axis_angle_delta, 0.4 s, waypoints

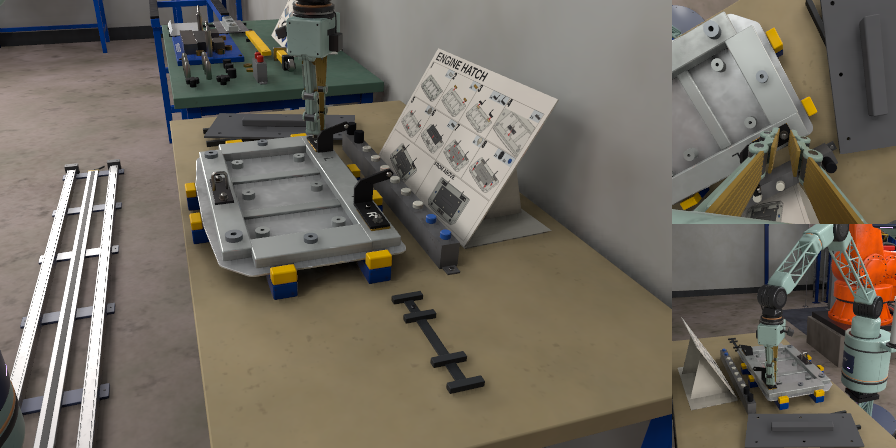R 790 435 106, 0 0 -100, 59 81 0, 20. Camera 468 -842 558, 24 84 -48, 96 -28 0

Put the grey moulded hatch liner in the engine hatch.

position: -0.5 4.7 5.1; rotation: 0.05 -0.06 1.00 3.7; gripper: 4.8
